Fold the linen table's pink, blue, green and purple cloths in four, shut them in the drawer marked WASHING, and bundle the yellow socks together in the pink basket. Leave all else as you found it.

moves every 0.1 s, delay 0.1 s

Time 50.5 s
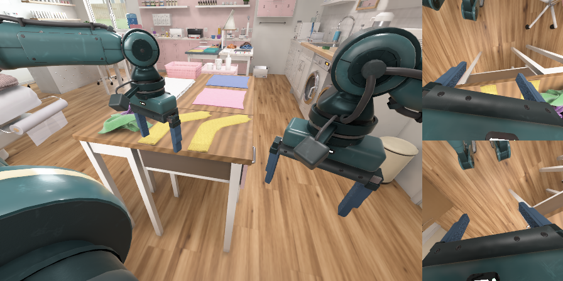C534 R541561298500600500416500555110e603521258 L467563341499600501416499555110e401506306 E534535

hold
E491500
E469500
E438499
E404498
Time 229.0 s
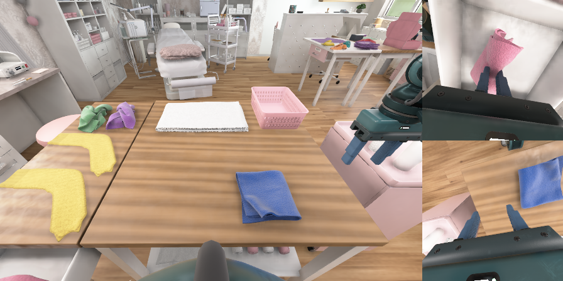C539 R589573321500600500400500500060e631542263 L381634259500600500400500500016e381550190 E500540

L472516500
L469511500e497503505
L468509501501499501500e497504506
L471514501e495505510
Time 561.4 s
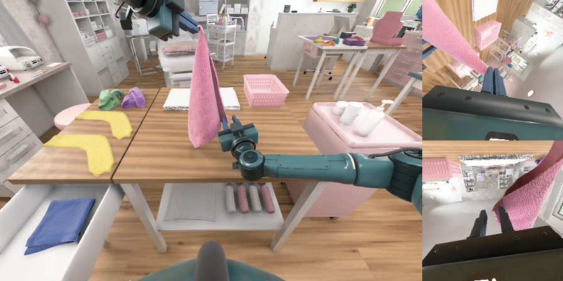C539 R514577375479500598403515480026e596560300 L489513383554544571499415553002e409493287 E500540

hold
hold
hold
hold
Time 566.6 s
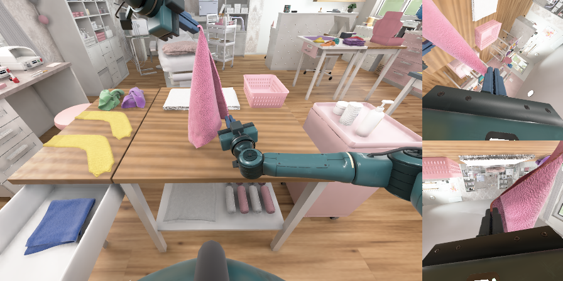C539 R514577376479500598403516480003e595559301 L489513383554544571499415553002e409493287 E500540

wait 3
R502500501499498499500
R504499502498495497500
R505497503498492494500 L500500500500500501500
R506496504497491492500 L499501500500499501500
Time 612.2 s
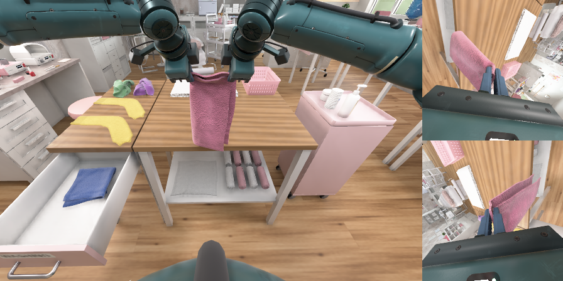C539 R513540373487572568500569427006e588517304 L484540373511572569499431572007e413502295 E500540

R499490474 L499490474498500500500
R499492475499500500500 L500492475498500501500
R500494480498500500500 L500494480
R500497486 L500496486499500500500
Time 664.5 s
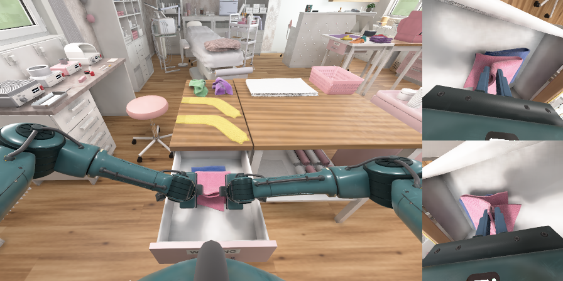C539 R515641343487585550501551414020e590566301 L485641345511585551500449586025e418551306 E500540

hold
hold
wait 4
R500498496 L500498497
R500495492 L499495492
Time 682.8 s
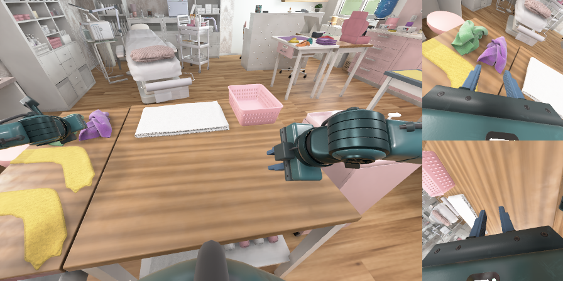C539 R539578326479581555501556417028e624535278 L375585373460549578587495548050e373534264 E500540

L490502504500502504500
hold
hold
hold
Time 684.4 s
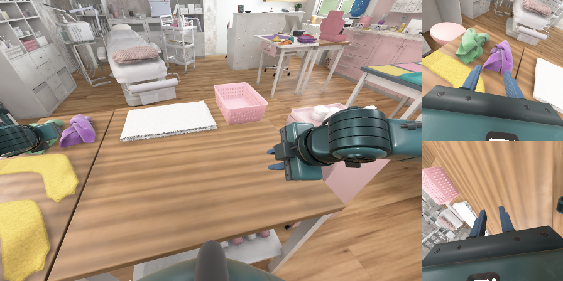C539 R539578326479581555501556417028e624535278 L358586361452547574584500554050e368537251 E500540

L478499478500495500500 B500500478
L477499476500495501500 B500500477
L478500475500495501500 B500500477
L478500475500495500500 B500500476
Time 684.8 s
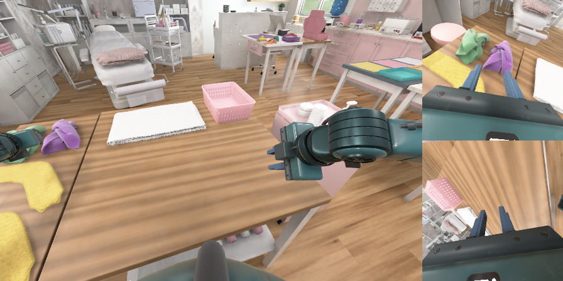C539 R539578326478581555501556417028e624535278 L349586351447547570580501560050e367539241 E500540

L478500474500495500500 B500500476
L478500474500495500500 B500500476
L480500474500495500500 B500500476
L481500475500496500500 B500500477
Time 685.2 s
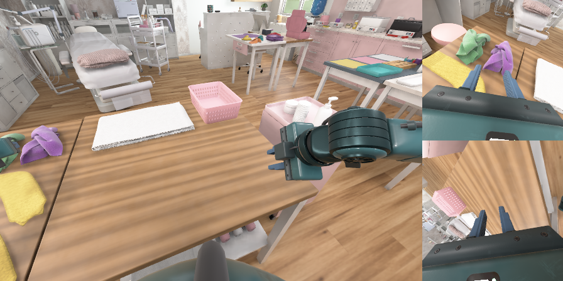C539 R539578326479581555501556417028e624535278 L340585340442547566575500566050e367541231 E500540

L482500475500496500500e503509476 B500500478
L483500475500496500500 B500500479
L485500477500496500500 B500500480
L486501478500496500500 B500500481
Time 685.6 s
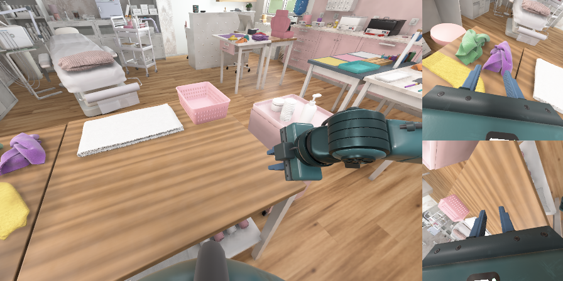C539 R539578326479581555501556417028e624535278 L333586329438547563571500570050e368545221 E500540

L487499481500496500500 B500500483
L489499483500497500500 B500500485
L490500484500497500500 B500500487
L492500487 B500500489
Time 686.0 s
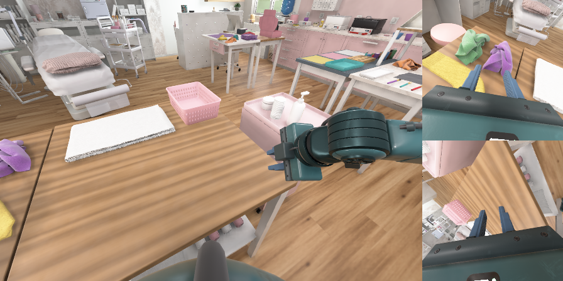C539 R539578326479581555501556417028e624535278 L328586321435547560568500574050e370546215 E500540

L494500490500498500500 B500500492
L496500492 B500500494
L497500495 B500500496
hold
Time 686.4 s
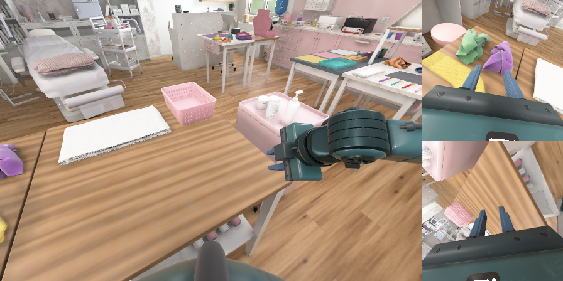C539 R539578326479581555501556417028e624535278 L326586318434547559566500575050e370547212 E500540

hold
hold
L497501499502498497480
L495502498504496495500
L492504496506493492500
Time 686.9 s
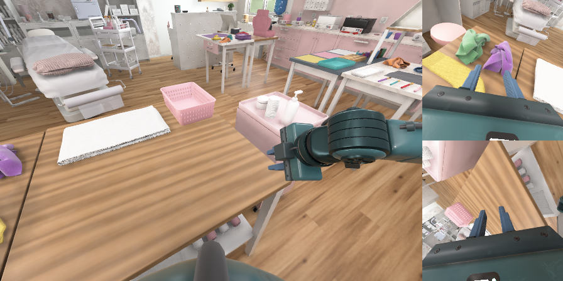C539 R539578326479581555501556417028e624535278 L325586318434548558565497576042e370547212 E500540

L489505495507491490500
L488505495508491489500
L489506495508491489500
L489506495508491489500
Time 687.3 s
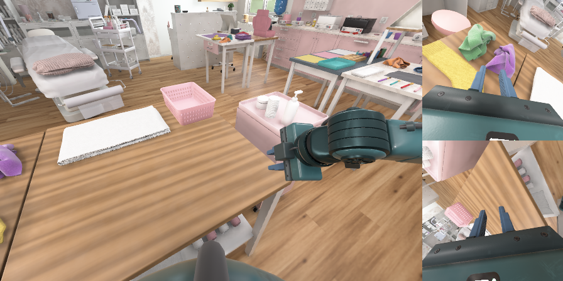C539 R539578326479581555501556417028e624535278 L321588316434551556553479582030e371548212 E500540

L489506496508491489500
L489506496508490489500e500504502
L489507496508490489500e500506503
L489507496508491488500
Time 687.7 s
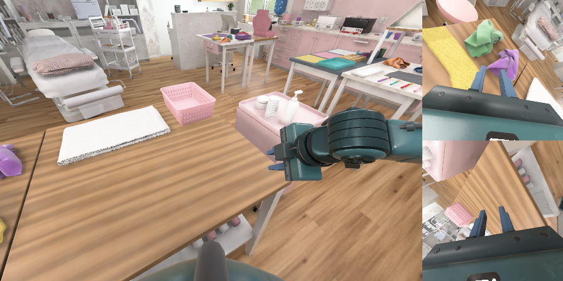C539 R539578326479581555501556417028e624535278 L316591314435555553537462585030e371549213 E500540

L489507496508491488500
L489506496508491489500
L489506497508491489500
L489507497508491489500
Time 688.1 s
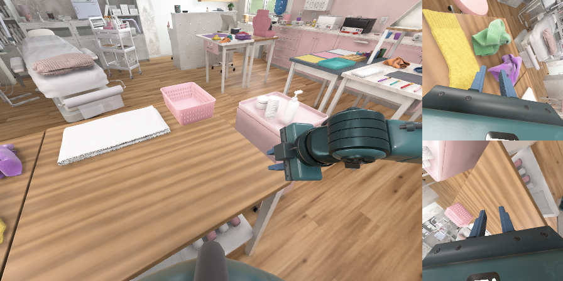C539 R539578326479581555501556417028e624535278 L311594312438559551517447583030e370550214 E500540

L490508497508490490500
L490508496508490490500
L489507497508490490500e500505504
L489508497508489490500
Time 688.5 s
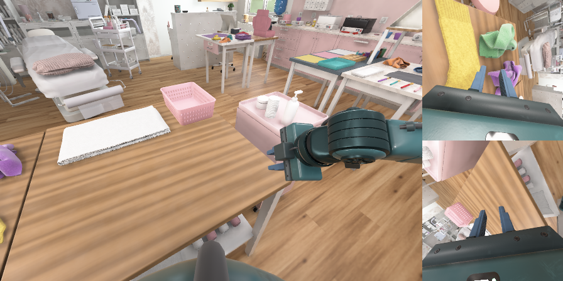C539 R539578326479581555501556417028e624535278 L307597310440563550497436577030e370551216 E500540

L489509497508489490500
L489509498508489491500
L489509498508489491500
L489509498508490490500
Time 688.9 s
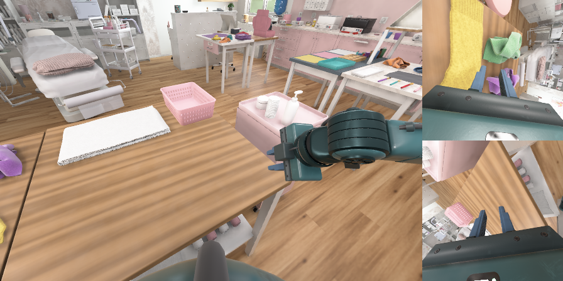C539 R539579326479581555501556417028e624535278 L302601309441565548475429566030e369551218 E500540

L490510498508490490500
L490510498508489490500e497493509
L490509499508490491500e496489511
L492508499506492493500e497491510
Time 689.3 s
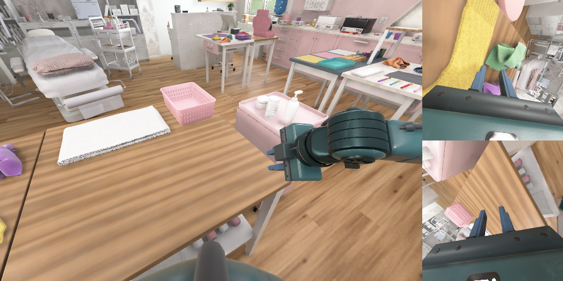C539 R539578326479581555501556417028e624535278 L297605309443568547456427551030e368548222 E500540

L494505500505494495500e499494506
hold
L499501500
hold
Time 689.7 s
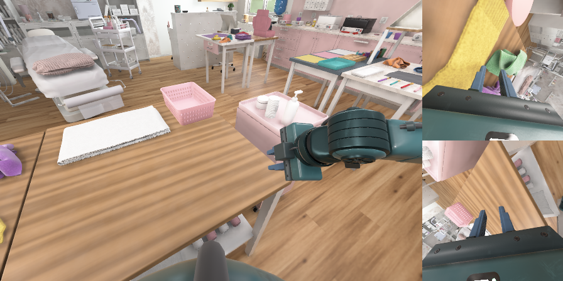C539 R539578326479581555501556417028e624535278 L295607308444568547448427544030e368547224 E500540

hold
L502500500497502501506
L503500501494505503500e499493503
L504500503492508505500
L505500503490510507500
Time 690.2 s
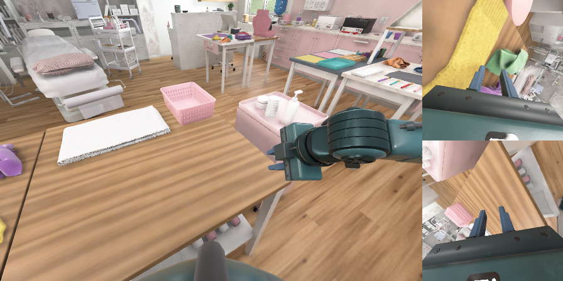C539 R539578326479581555501556417028e624535278 L296607309444569546452428550036e368545225 E500540

L505500503489511507500
L504500503488511507500
L503501503488511507500
L503501503489511508500
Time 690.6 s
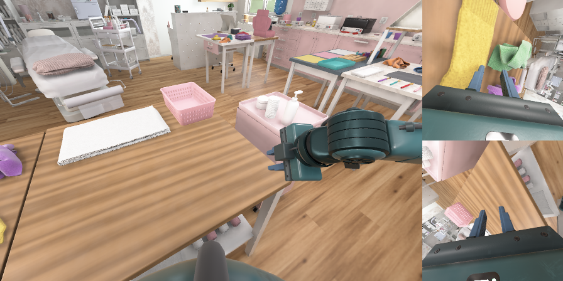C539 R539579326479581555501556417028e624535278 L298607310444571543469434569036e367544227 E500540

L502500503489511508500
L501500503489511507500
L500500502489510507500
L500500501489510507500
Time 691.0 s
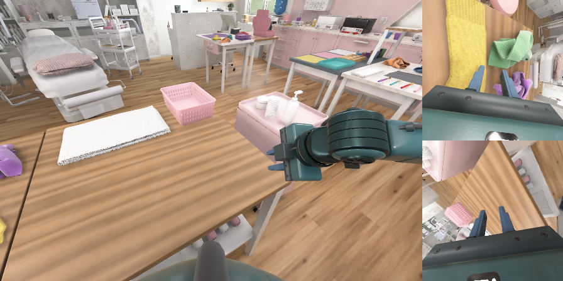C539 R539579326479581555501556417028e624535278 L298608311443572540488444582036e367543229 E500540

L500500502488511507500
L498501502488511506500
L497502503489511506500
L496503504489511506500
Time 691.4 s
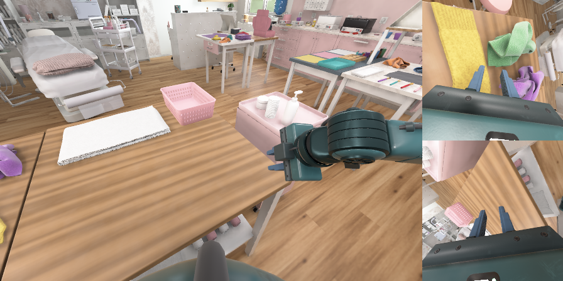C539 R539579326479581555501556417028e624535278 L298608312443573537506460591036e367542232 E500540

L495503505488512506500
L494504504488511506500
L493504505489511506500
L492505505489511506500
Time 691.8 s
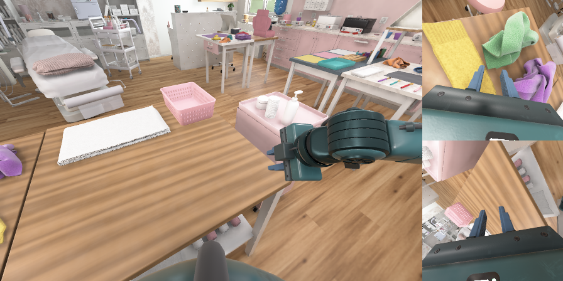C539 R539579326479581555501556417028e624535278 L296609314442574533525477594036e367541238 E500540

L491505506489511506500
L491505505489511506500
L492504504491509505500
L494503503494506504500
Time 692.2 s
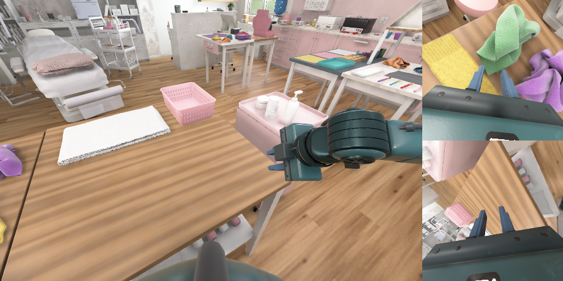C539 R539579326479581555501556417028e624535278 L292611316441575531542495591036e368540246 E500540

L497501502497503502500
hold
hold
hold
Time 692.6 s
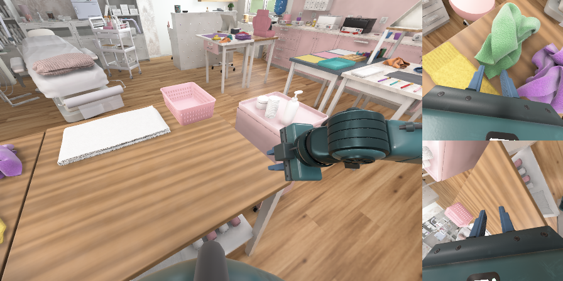C539 R539579326479581555501556417028e624535278 L291611317440575530545500589036e368540247 E500540

L500500500500500500496
L499501500
L498502501
L497503501
L496503501
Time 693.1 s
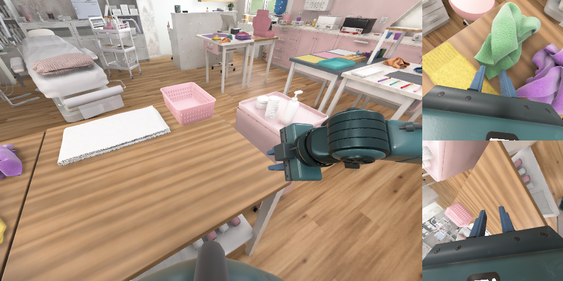C539 R539579326479581555501556417028e624535278 L290612317441574530545500589032e368540249 E500540

L497503501e502505504
L497503501e501506503
L497504500e501505503
L498504501
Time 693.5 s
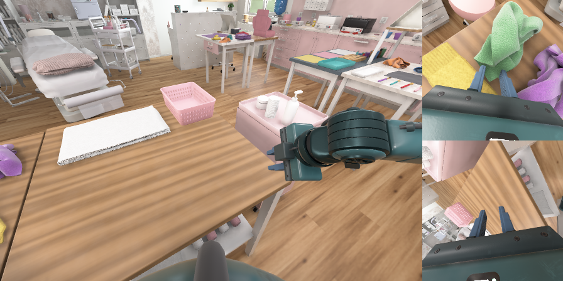C539 R539578326479581555501556417028e624535278 L289613317441575530545500589032e368542250 E500540

L498504501
L498504501
L499504500
L500505500
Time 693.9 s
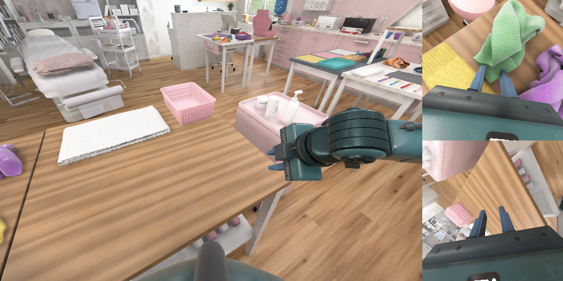C539 R539578326479581555501556417028e624535278 L288615317441574530545500589032e369543252 E500540

L500505500
L500506500
L500500500
hold
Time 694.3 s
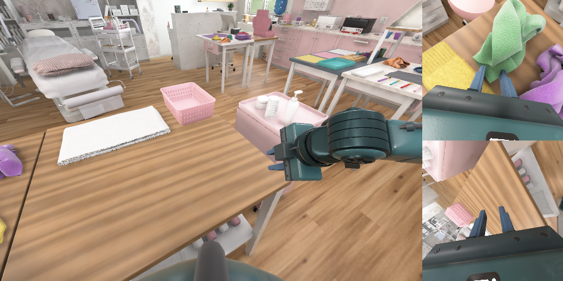C539 R539579326478581555501556417028e623535278 L288615318440574531545500589032e369543253 E500540

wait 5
L500502500
hold
hold
L500502500
hold
hold
hold
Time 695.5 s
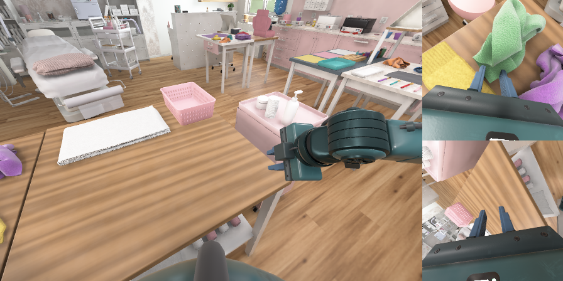C539 R539578326479581555501556417028e624535278 L288615318440574530545500589032e369543253 E500540

L500503500500500500490
L500502500500500500490
L500502499499500500490
L499503499499500500490
L499503499500500500491
